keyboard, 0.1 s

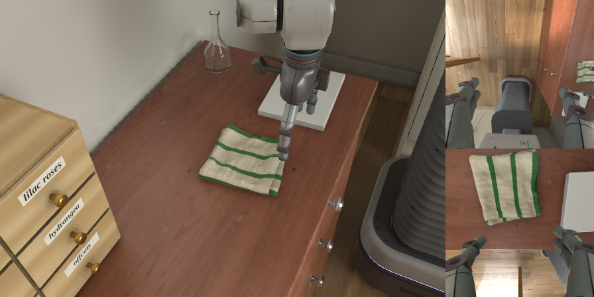R 107 530 570, 0 100 2, 41 -2 91, 112, tips 0 -65 146, 12 63 147, -12 64 147. L 399 276 345, 0 100 0, -89 0 45, 126, tips 0 75 145, 12 -74 147, -12 -74 147. Camera 634, -3 71 70, 100 4 0

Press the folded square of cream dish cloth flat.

R> a2 f3 s1 x15 thumb 0 2 0 index 0 -4 0 middle 0 -4 -1
